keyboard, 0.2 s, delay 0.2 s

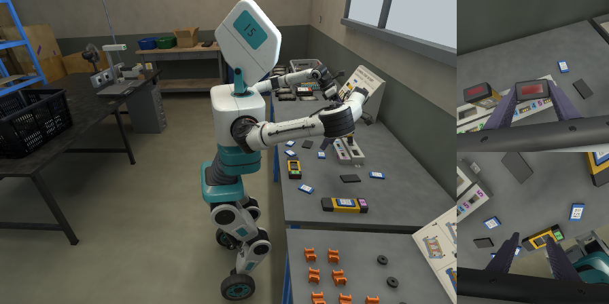R 409 590 968, -21 94 27, -74 2 -67, 56. L 568 542 1164, 56 77 -30, -36 -10 -93, 59. Base. Camera 1595, -3 53 85, 100 6 0

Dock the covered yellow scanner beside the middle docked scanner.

R> a24 f27 s23 k3 q2 l3 x1 L> d22 f7 w8 i3 q4 j5 x10
